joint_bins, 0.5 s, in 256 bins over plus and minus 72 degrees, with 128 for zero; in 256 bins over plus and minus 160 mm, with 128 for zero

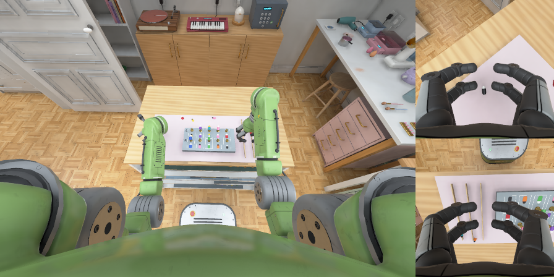R joints -1 -21 75 59 109 160 20, 452 -189 151, -8 0 -100, 0 100 0, 23, tips 18 -20 130, 18 20 130, -18 19 131, -18 -19 131. L joints 3 -22 47 79 127 92 -72, 523 330 88, 40 45 -80, 76 -66 0, 25, tips 19 21 131, 18 -20 130, -18 -20 131, -18 20 131. Torso joints 780. Base. Camera 98 1 788, 48 1 -87, 2 -100 0

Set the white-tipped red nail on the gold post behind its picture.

128 128 128 128 128 128 128 47 128 128 128 128 128 128 128 128 128 128 128 128 136 144 129 115 134 165 159 55 128 129 128 128 127 128 128 127 128 128 129 128 128 128 128 128
